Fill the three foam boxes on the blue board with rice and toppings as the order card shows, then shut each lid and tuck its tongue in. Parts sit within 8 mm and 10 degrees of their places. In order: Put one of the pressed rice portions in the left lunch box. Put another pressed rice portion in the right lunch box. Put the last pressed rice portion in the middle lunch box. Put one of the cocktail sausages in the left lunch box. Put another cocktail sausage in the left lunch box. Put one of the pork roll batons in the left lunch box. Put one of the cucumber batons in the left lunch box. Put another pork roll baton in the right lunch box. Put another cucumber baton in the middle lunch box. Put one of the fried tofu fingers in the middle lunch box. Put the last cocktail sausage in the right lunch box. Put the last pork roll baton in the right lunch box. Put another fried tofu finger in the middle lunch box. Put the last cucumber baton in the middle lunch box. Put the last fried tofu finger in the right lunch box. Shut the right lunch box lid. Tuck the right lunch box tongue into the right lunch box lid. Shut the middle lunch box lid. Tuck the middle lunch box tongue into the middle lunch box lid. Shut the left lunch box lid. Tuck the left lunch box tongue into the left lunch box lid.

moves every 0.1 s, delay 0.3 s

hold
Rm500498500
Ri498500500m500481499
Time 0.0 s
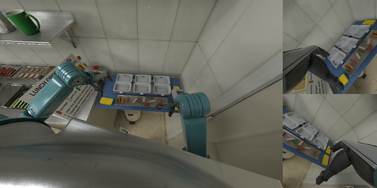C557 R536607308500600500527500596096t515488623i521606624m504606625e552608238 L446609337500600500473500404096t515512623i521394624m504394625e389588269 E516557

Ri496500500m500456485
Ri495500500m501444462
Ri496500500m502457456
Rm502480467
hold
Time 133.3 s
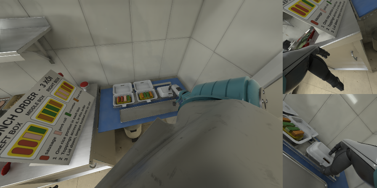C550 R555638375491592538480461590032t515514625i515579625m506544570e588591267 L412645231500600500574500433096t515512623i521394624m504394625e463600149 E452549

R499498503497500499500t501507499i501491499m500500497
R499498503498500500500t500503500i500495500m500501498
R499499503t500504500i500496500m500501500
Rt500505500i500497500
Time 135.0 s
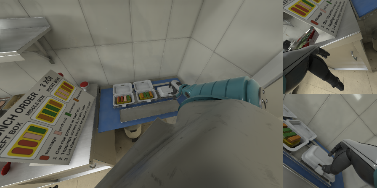C550 R553629377493595532479468592024t515520624i515574625m506543574e592589273 L412645231500600500574500433096t515512623i521394624m504394625e463601149 E452549

R447500537491500498500t500502500m500500501
R446500537491500498500t500506499i500494499m500500498
R446500537491499498500t499500500i500498500m499500500
R446501538491499498500t500502500i500498500m500500499
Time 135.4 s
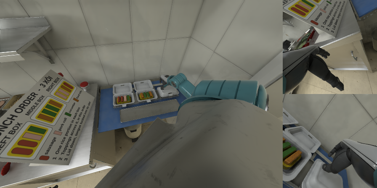C550 R535628389495598521479478595018t515524624i515571625m506543574e585594293 L412645231500600500574500433096t515512623i521394624m504394625e463600149 E452549

R448502536492500498500t500497501i500502501m500500501
R450503534492500498500i500501501
R460507526494499499500
R475513516497499500500
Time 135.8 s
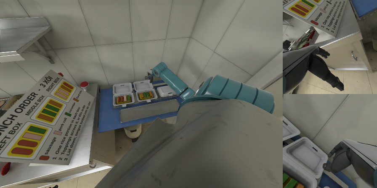C550 R513629405499600508477492597014t515527624i515569625m506543574e567594318 L412645231500600500574500433096t515512623i521394624m504394625e463600149 E452549

R489514506t500499500
R496509501500500501500
hold
R499501500
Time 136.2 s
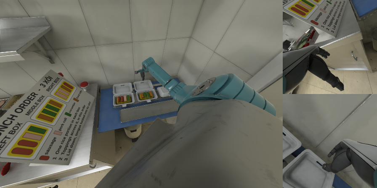C550 R499632414501600500477500597017t515525625i515570626m506543574e548590331 L412645231500600500574500433096t515512623i521394624m504394625e463600149 E452549

hold
hold
R500510500
R500521500
R500525499
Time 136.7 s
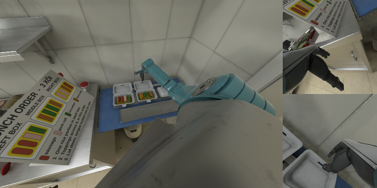C550 R499634414500600500477500597017t515524625i515570626m506543574e547590331 L412645231500600500574500433096t515512623i521394624m504394625e463600149 E452549

R500522499
R501516498
R501509497
R501499496
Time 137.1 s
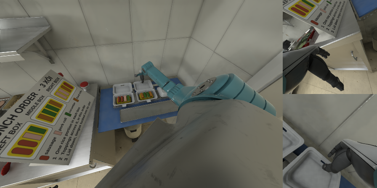C550 R499640414500600500477500597017t515524625i515570626m506543574e545592330 L412645231500600500574500433096t515512623i521394624m504394625e463600149 E452549

R501489495t500498500i500501500
R502477493
R502470491t500498500i500501500
R503465487t500497500i500502500
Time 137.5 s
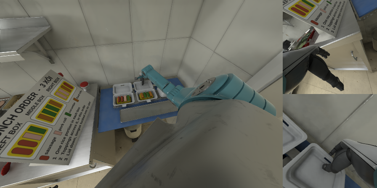C550 R499644413500600500477500597017t515524625i515570626m506543574e546593329 L412645231500600500574500433096t515512623i521394624m504394625e463600149 E452549

R504464483t500498500
R506465477t500495500i500504500
R507468472t500498500i499501500
R508472467t500495500i499505500
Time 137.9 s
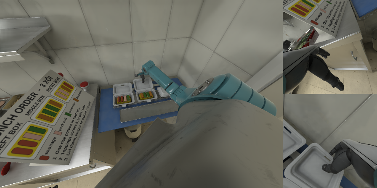C550 R500633409500600501477499597020t515522625i515572626m506543574e551592328 L412645231500600500574500433096t515512623i521394624m504394625e463600149 E452549

R509477463t500499500i500501500
R509484459t500494500i500506500
R510489457t500499500i500500499
R510496456t500494500i500506500
